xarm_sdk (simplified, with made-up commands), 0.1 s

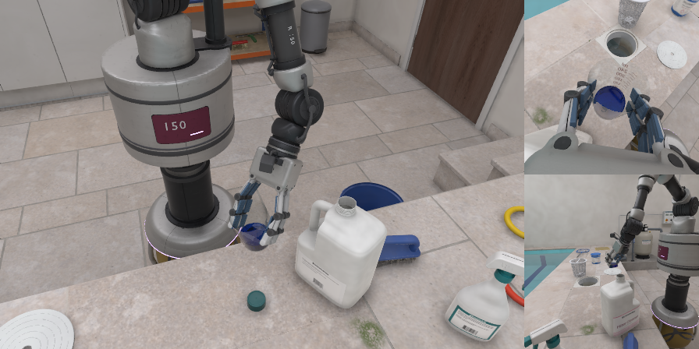R 527 81 295, 37 -47 -80, -80 -59 -2, 67. Camera 1025 -65 898, -71 23 -66, 31 95 0
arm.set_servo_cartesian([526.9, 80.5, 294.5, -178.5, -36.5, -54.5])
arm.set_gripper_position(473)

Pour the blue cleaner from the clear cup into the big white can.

arm.set_servo_cartesian([519.7, 134.1, 330.4, -177.8, -27.8, -57.6])
arm.set_gripper_position(446)
